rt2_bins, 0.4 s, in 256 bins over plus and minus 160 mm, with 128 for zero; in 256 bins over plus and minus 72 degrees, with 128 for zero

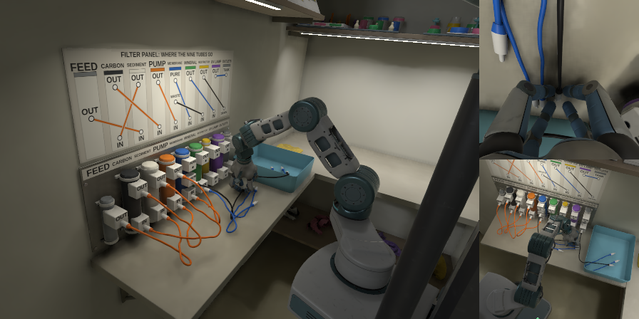R 638 -129 874, 18 -29 -94, 95 -20 24, 26, tips 0 -23 157, 23 0 157, 0 23 157, -22 0 158. Base. Camera -102 664 1472, 64 -65 -40, -68 -72 8

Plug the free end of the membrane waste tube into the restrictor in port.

0 129 126 128 128 128 123 255 128 148 116 99 128 109 128 99 110 157 128 109 128 128 128
